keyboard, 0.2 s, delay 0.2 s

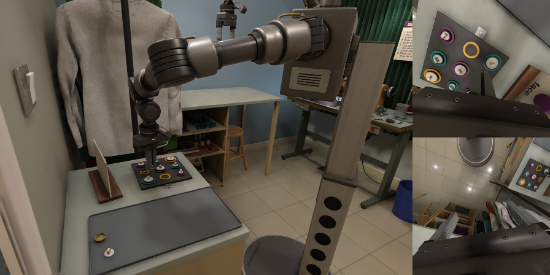R 88 16 1169, 0 100 0, -52 0 -86, 110. L -189 436 782, 1 100 0, -72 0 -70, 4. Base. Camera 504, 1 38 92, 100 -3 0

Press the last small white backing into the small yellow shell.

L> a7 f4 w6 q1 x4
